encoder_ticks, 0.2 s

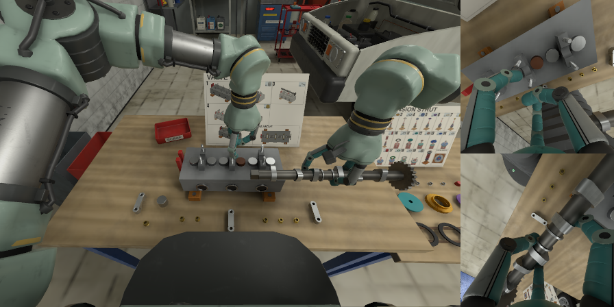R joints 118 57 -108 129 -101 107 -147, 342 -259 1054, -14 1 -99, 99 4 -14, 54, tips 0 -4 145, 57 29 146, -30 22 147. L joints 114 6 -110 91 -91 88 -35, 469 -35 1042, 0 0 -100, 5 -100 0, 43, tips 0 -17 121, 31 -18 146, -31 -18 146. Torso joints 384. Base. Head 0 48. Camera 107 -5 1416, 67 0 -75, 0 -100 0
3392,2692,822,3515,899,3260,374,54,0,-4,145,57,29,146,-30,22,147,3344,2116,799,3088,1009,3045,1650,43,0,-17,121,31,-18,146,-31,-18,146,384,0,0,2048,2047,2593

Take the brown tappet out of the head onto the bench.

3404,2693,826,3518,903,3271,371,39,0,22,126,51,12,145,-24,-2,141,3323,2079,792,3041,1002,3037,1607,43,0,-17,122,31,-17,146,-31,-18,146,384,0,0,2048,2046,2592
